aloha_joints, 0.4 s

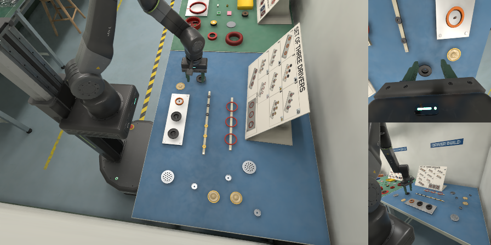R joints -36 45 101 -1 34 126, 447 196 63, 0 -1 -100, -100 0 0, 58. Torso joints 493. Base. Camera 551 -449 840, -14 46 -88, 99 13 -9
[-0.621, 0.786, 1.765, -0.010, 0.592, 2.199, 0.53, 0.493, 0.000, 0.000, 0.000]

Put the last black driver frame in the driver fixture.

[-0.683, 0.878, 1.638, -0.003, 0.622, 2.256, 0.53, 0.493, 0.000, 0.000, 0.000]
